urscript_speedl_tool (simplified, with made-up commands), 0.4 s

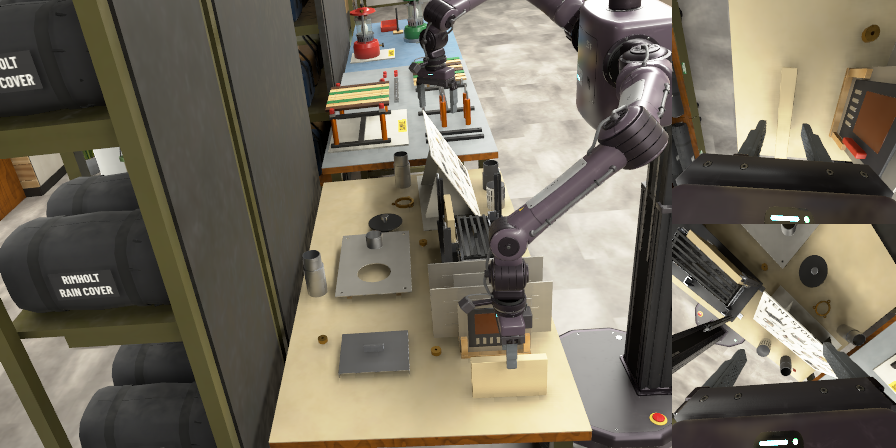R 226 671 1894, 0 100 0, -69 0 72, 110. L 245 945 1054, 1 100 0, 7 0 100, 50. Base. Camera 1061, -7 48 87, 99 14 0

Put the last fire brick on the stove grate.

right: speedl(in_tool([0.001, 0.000, 0.000, 0.00, 0.00, 0.00]), a=5)
right: rq_move(0)
left: speedl(in_tool([0.000, 0.000, 0.077, 0.01, 0.02, -0.02]), a=5)
left: rq_move(140)
set_base([0.000, 0.000, 0.000])
